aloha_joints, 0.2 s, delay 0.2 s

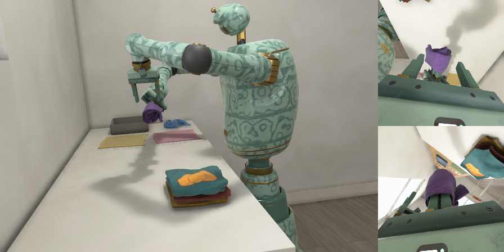R joints 102 34 -111 111 44 0 174, 476 59 1062, 22 92 -32, -68 -9 -73, 3. L joints 109 34 -86 92 -102 107 102, 486 106 1125, -9 -29 -95, 97 -25 -1, 75. Torso joints 332. Base. Camera 506 1371 1282, -13 -97 -22, -99 15 -6
[1.894, 0.600, -1.493, 1.609, -1.772, 1.871, 1.774, 0.68, 1.778, 0.586, -1.938, 1.933, 0.761, -0.009, 3.029, 0.03, 0.332, 0.000, 0.000, 0.000]

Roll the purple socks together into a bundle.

[1.894, 0.600, -1.493, 1.612, -1.773, 1.871, 1.777, 0.68, 1.778, 0.585, -1.938, 1.932, 0.762, -0.009, 3.030, 0.00, 0.332, 0.000, 0.000, 0.000]
